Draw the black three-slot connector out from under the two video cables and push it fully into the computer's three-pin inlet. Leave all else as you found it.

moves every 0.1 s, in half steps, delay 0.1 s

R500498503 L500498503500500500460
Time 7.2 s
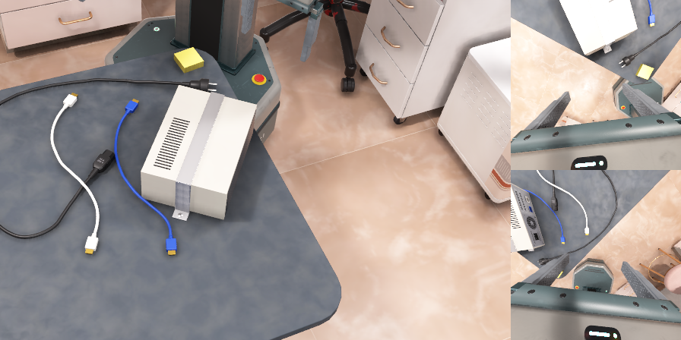C553 R429752546500600500414500550128e384697618 L539771534500600500414500550128e616719568

L487500495500500500460
L471502484499500501460
L446506469496500501460
L423510454494498503460
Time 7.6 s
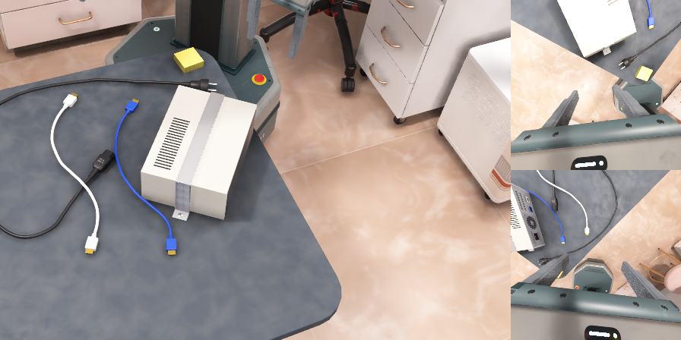C553 R429752546500600500414500550128e384697618 L537771533500600500414500550070e614718567

L408514444494498503500
L397516438494498503500e412454443
L393516434493498504500e404456443
L390516434493498504500e401462445
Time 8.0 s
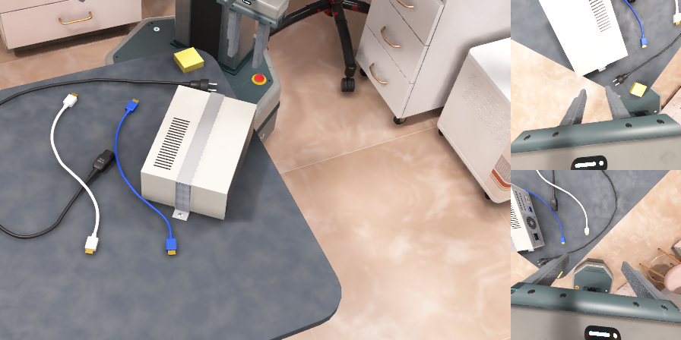C553 R429752546500600500414500550128e384697618 L522774523499600498413500550046e603712559

L390516434493498504500e397472447
L390518434493500504500e394480450
L388518432491500505500e392488451
L388516432491498505500e391494455
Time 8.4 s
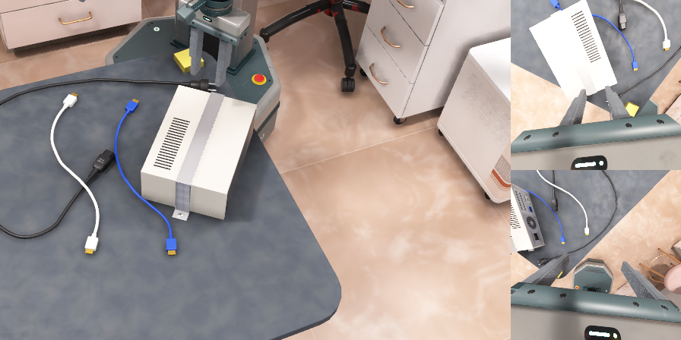C553 R429752546500600500414500550128e385697618 L503777512497600495413500549046e585706551

L388516432491498505500e388498458
L390516431491498505500e386504462
L390516431e382506466
L390516431493498504500
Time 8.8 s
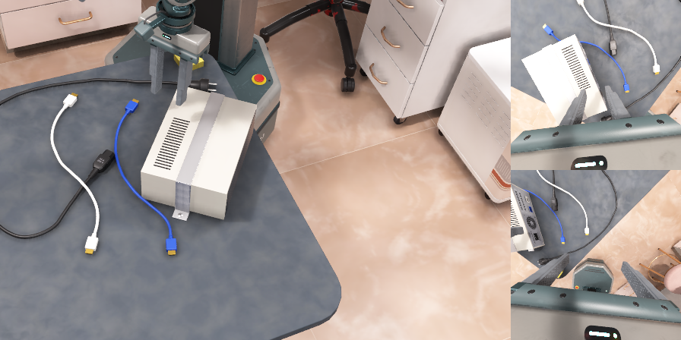C553 R429752546500600500414500550128e385697618 L484781500495599491412500548046e567705544

L388518432491498503500
L390520434490498504500
L395532437490498504500
L404548440491498505500e389544485
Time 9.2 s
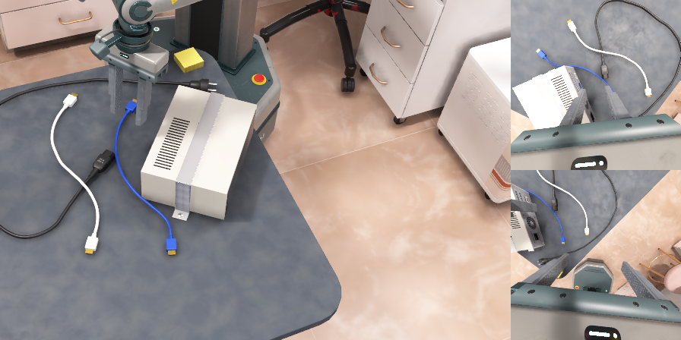C553 R429752546500600500414500550128e385697618 L466784489494599488412500547046e547707539

L425566453493498504500
L453578471493500504500
L478576485
L494566494
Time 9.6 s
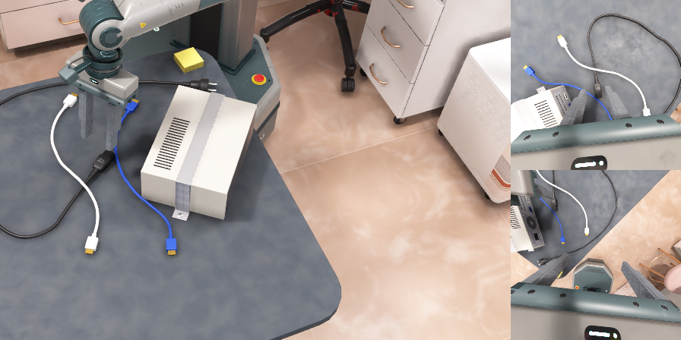C553 R428752546500600500414500550128e385697618 L454796481492598485412500547046e532714537

L497544500
L500524503
hold
hold
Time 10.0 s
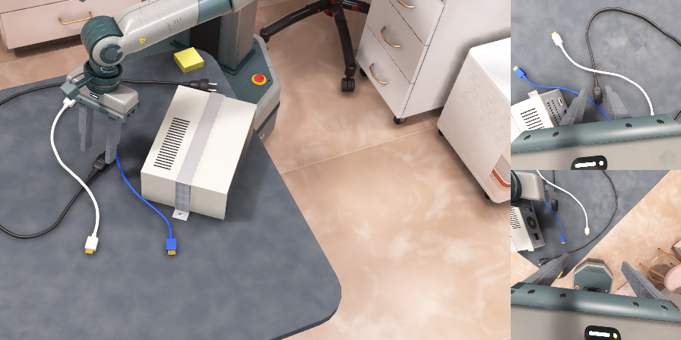C553 R429752546500600500414500550128e385697618 L453803481491598483412500547046e531719536

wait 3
L500496503
L500494506
hold
hold
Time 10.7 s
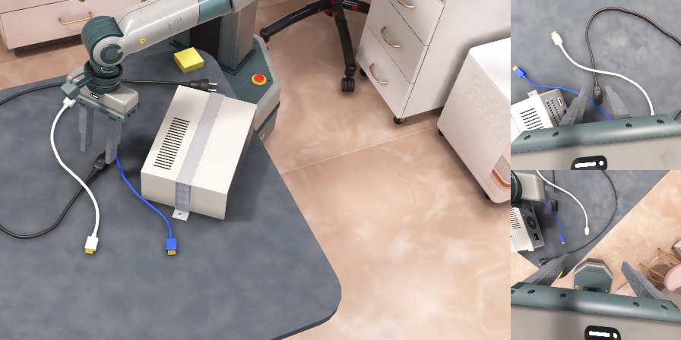C553 R429752546500600500414500550128e385697618 L454803481491598483412500547046e531720536

hold
L500500503
L499508501
L499520501500498500500
L499534501e484518498
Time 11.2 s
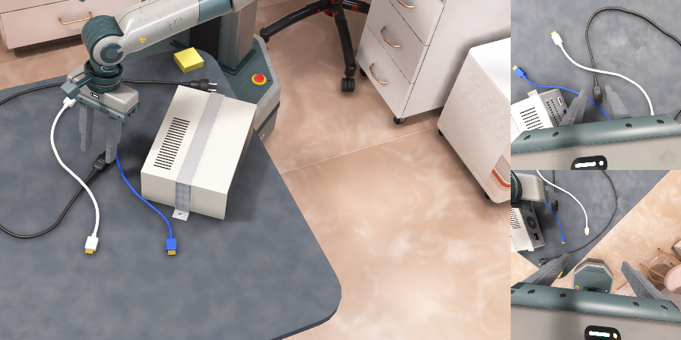C553 R429752546500600500414500550128e385697618 L454803481491598483412500547046e531720536

L497544500
L497544500
L496538501
L499530501497498500500
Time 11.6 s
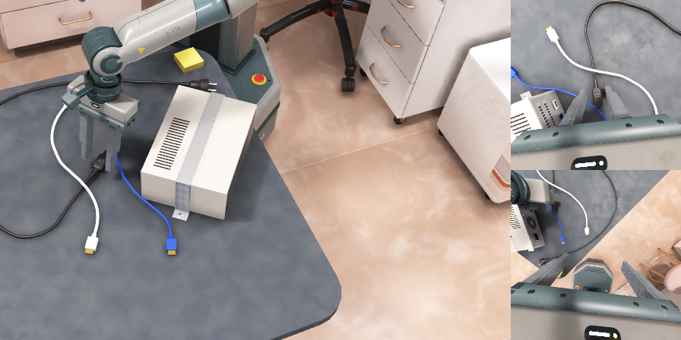C553 R429752546500600500414500550128e385697618 L453810481491598484411500546046e530723536

L499520501
L500510503
L500504503500500500500
hold
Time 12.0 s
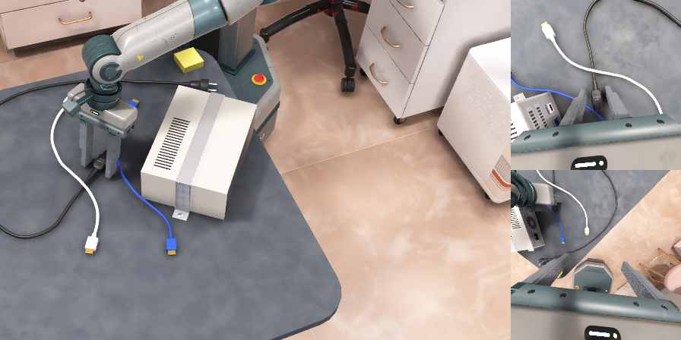C553 R429752546500600500414500550128e385697618 L453815481491598482411500545046e529725535

hold
hold
L500498503500500500460
L500498503500500500460
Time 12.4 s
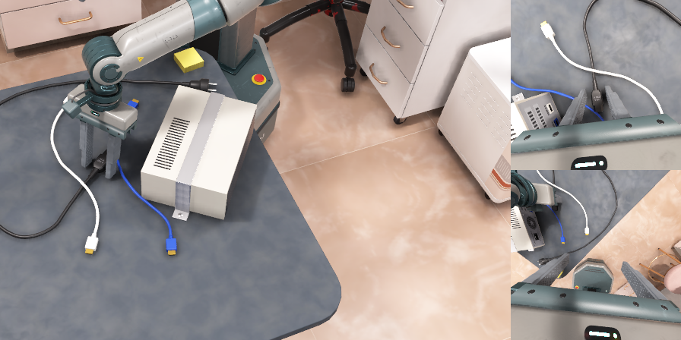C553 R429752546500600500414500550128e385697618 L453815481491598483411500545046e529725535

L500498503500500500460
hold
L497496503
L490492498501502499500
L483486494506502497500
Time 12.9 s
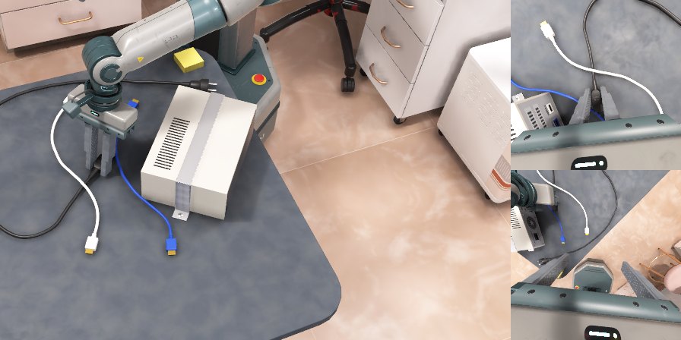C553 R429752546500600500414500550128e385697618 L453815481491598483411500545024e529725535

L487476498513502493500
L497470511519500491500
L515470541516500490500
L532474569509504495500e538472499
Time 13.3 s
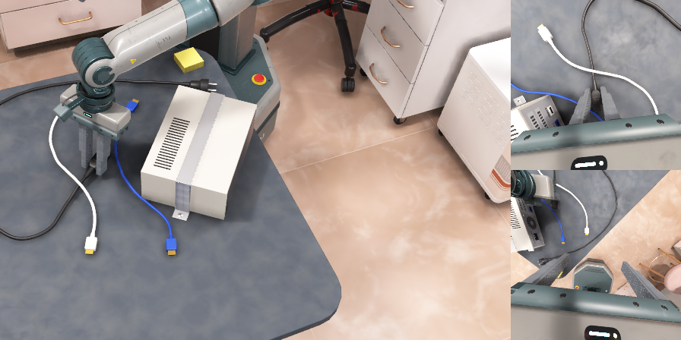C553 R429752546500600500414500550128e385697618 L451813480494599489411500546024e523727536

L541480583501514499500e571462499
L542482582501528501500e576472499
L535486569500538503500e566482500
L526488556501544504500
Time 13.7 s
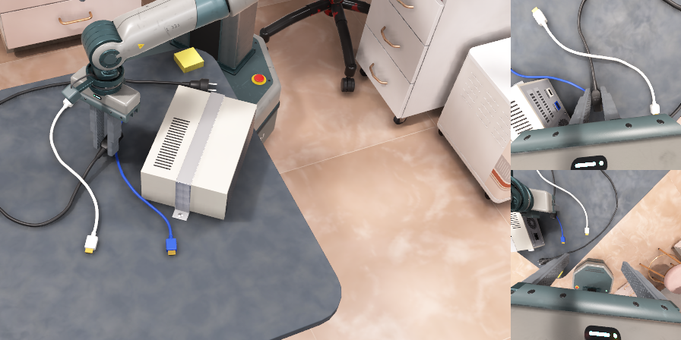C553 R429752546500600500414500550128e385697618 L457809491496600492415500552024e533721536

L520492544500546503500
L518492539500546503500
L515492533498546504500
L515492530498546504500
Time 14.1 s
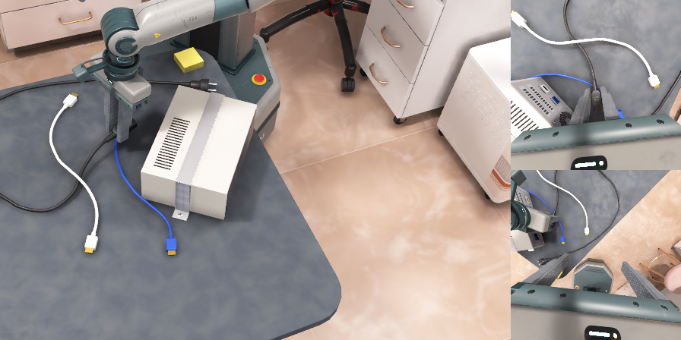C553 R429752546500600500414500550128e385697618 L461808499492599494431499572024e543719536

L514492529498546504500
L512492527498546504500e527502502
L512492527498546504500
L512490527498546504500
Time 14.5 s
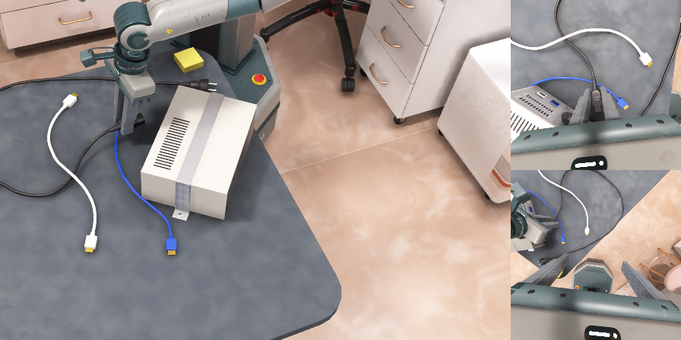C553 R429752546500600500414500550128e385697618 L464807504488599496452498588024e549720536

L512492527498548504500
L514492529498548504500
L512492527498546504500
L514492529498546504500
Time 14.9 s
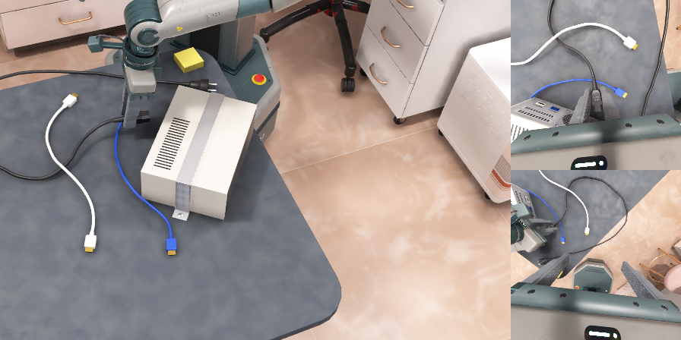C553 R429752546500600500414500550128e385697618 L466806508485599498478498598024e555721537

L512492527498546504500
L512492527498546504500e520504503
L511494526500542503500e517504503
L509494521500534503500
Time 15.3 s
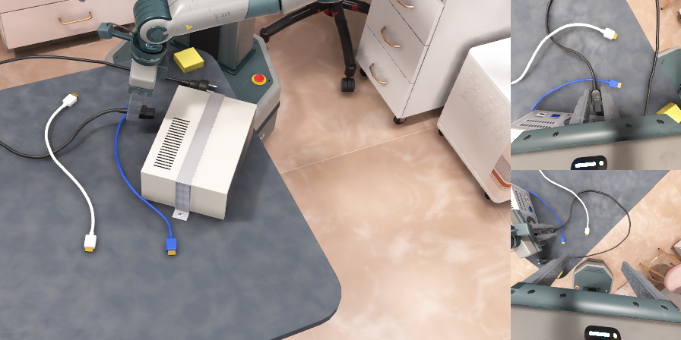C553 R429752546500600500414500550128e385697618 L468805512482598502505499600024e560722537

L508494517500528503500
L505494514499520501500
L504496510499512501500
hold
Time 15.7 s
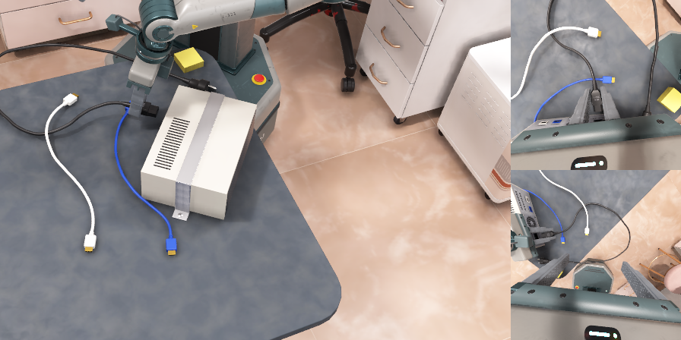C553 R429752546500600500414500550128e385697618 L470805515481598505522500597024e562723538

hold
L500498503500502500500
hold
hold
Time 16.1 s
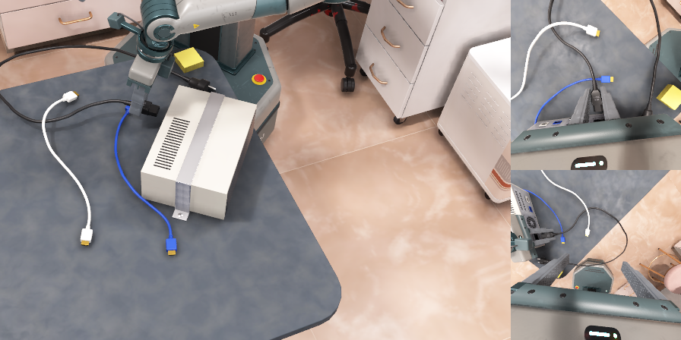C553 R429752546500600500414500550128e385697618 L470805515481598505525500597024e563723538

hold
hold
hold
hold
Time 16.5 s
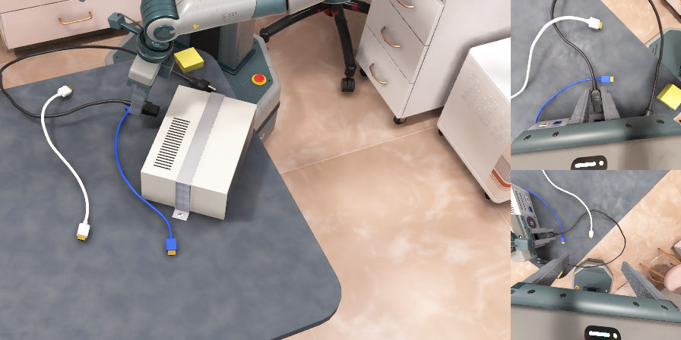C553 R429752546500600500414500550128e385697618 L470805515481598505525500597024e563723538

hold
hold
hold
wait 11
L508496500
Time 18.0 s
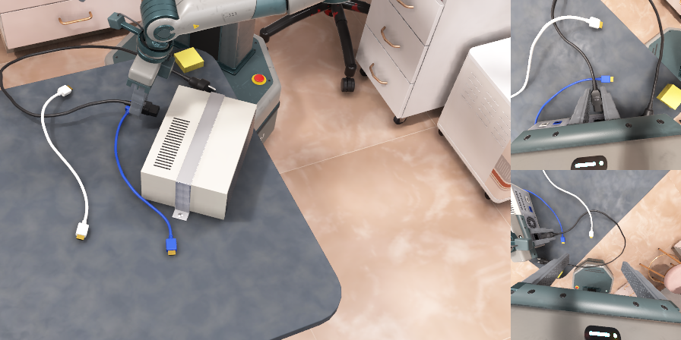C553 R429752546500600500414500550128e385697618 L470805515481598505525500597024e563723538

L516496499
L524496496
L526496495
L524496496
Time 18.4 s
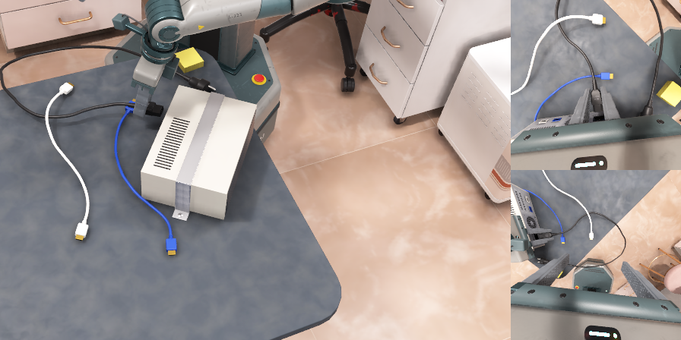C553 R429752546500600500414500550128e385697618 L473805515481598505525500597024e565723538

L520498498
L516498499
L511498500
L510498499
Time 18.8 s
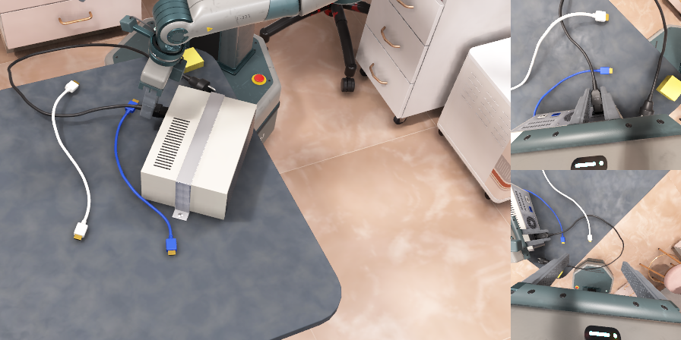C553 R429752546500600500414500550128e385697618 L476805514481598505525500597024e568724539

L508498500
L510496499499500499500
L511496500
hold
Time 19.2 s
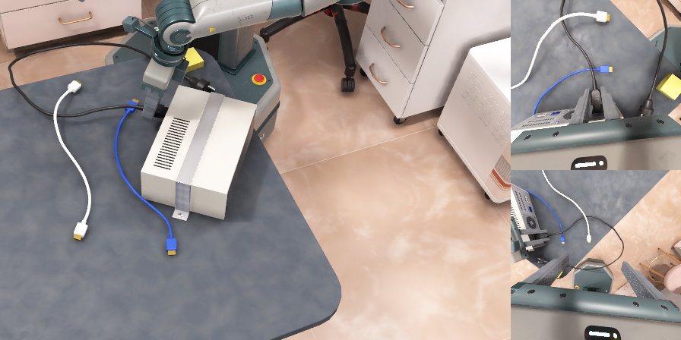C553 R428752546500600500414500551128e385697618 L477805513481598505525500597024e569724539

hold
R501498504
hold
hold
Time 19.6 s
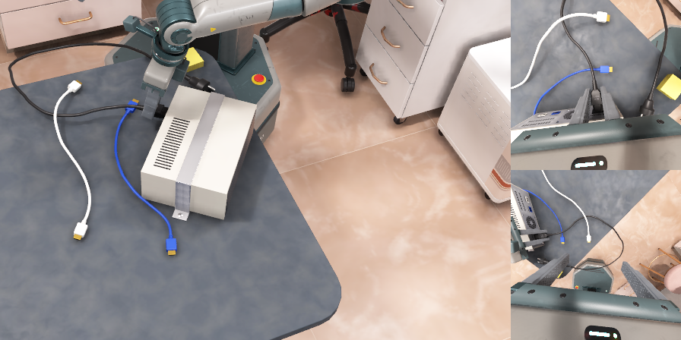C553 R428752546500600500414500550128e385697618 L477804513480598505525501597024e569724539

L501498501500500497500
L493498504500500500500
L491496505501500507500
R500498503 L491496505503500514500e514508503
L493496504504500518500
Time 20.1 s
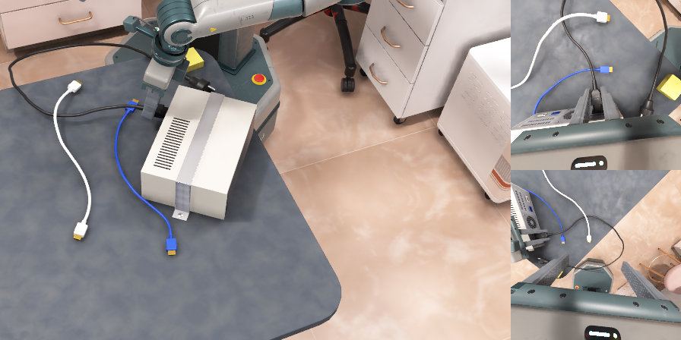C553 R429752546500600500414500550128e385697618 L477804513479598505525501597024e570724539

L491496503505500520500
L497496503
L501496501
L507494502
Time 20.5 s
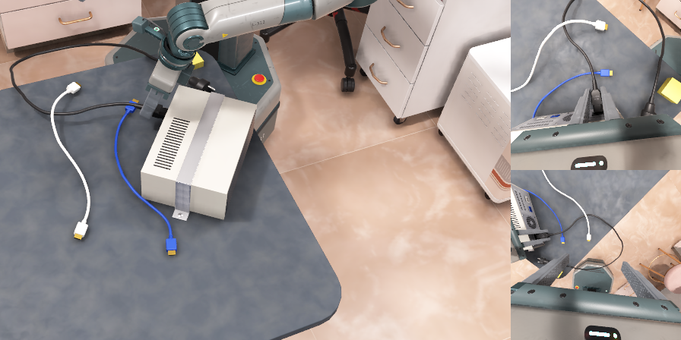C553 R428752546500600500414500551128e384697618 L475804514470595507525500597024e574727540

L508496500
L508496500
L508496500
L508498500
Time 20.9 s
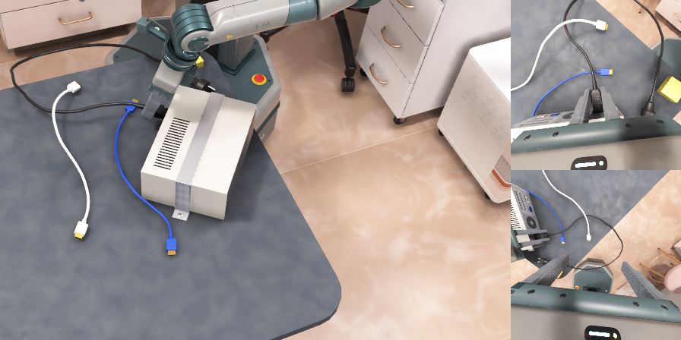C553 R429752546500600500414500550128e384697618 L477804513469595508525500597024e575727541

L508498500
L507498502
hold
hold
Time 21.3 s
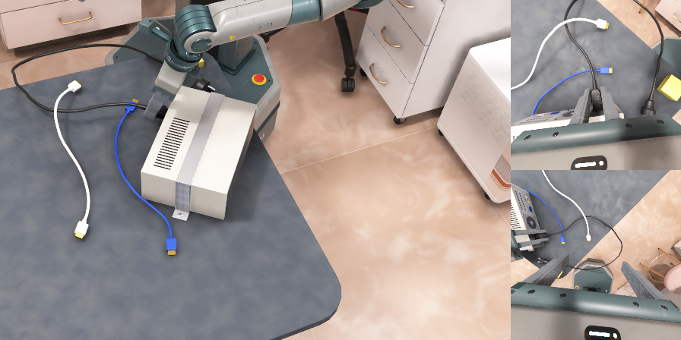C553 R429752546500600500414500550128e384697618 L478804513468595508525500597024e577727541

R500498503 L508498500499500496500
L514498500
L518498499499500493500
L523496498
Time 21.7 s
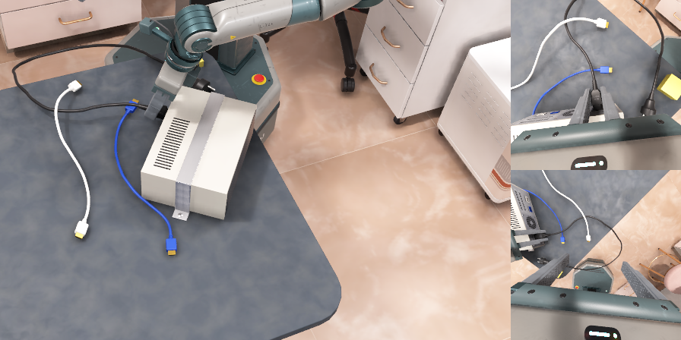C553 R428752546500600500414500550128e384697618 L478804513469595507525501597024e577727541

L527496496
L527496496500498494500
L530496496499498493500
L531496495
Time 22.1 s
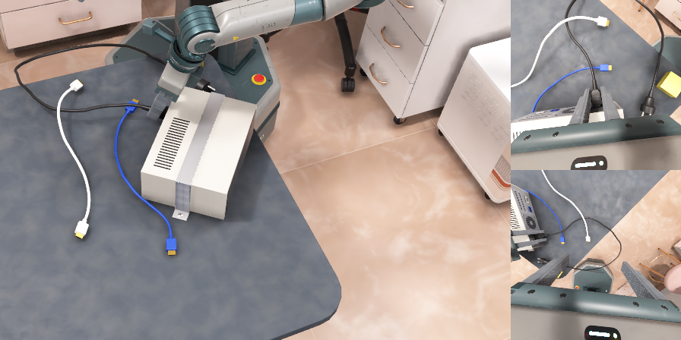C553 R428752546500600500414500551128e385697618 L479804513469595508525500597024e578728542

L531496495
hold
L523496498
L514496500500500494500
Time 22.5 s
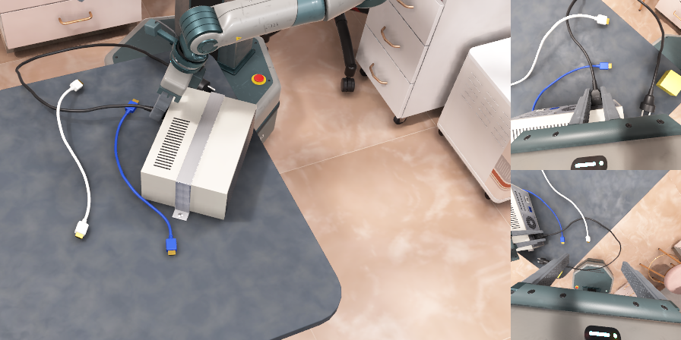C553 R428752546500600500414500550128e385697618 L481804512469595507525501597024e579728542

L510496502499500496500
L503496503500500497500
L500496503
L498496504500498500500
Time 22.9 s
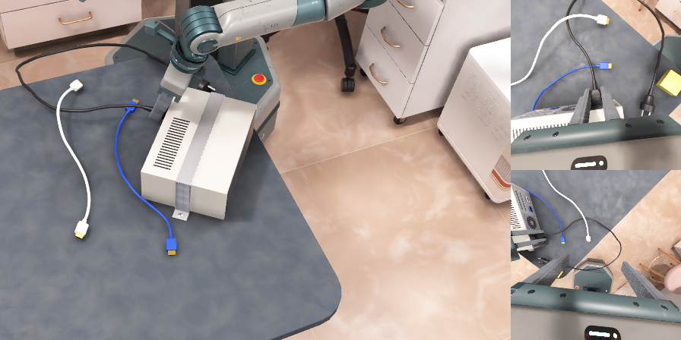C553 R429752546500600500414500550128e385697618 L481804512469595507525501597024e579728542

R498498504
R496498504 L498496504
hold
L496496504
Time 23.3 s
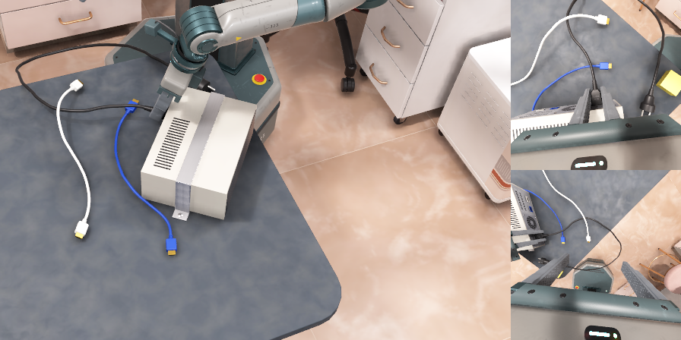C553 R429752546500600500414500550128e385697618 L481804512469595507525501597024e579728542

L496496504
hold
L503496503501500499500
L511496500499500496500
R500498503 L521496499499500493500e501492501
L527496496e501492501
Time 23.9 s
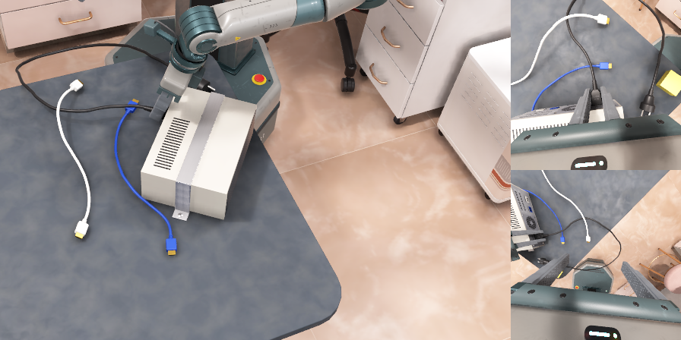C553 R428752546500600500414500551128e384697618 L481804512470595507525500597024e578728542

L527496496499500493500
L528496495
L524496496
L516496499499498496500
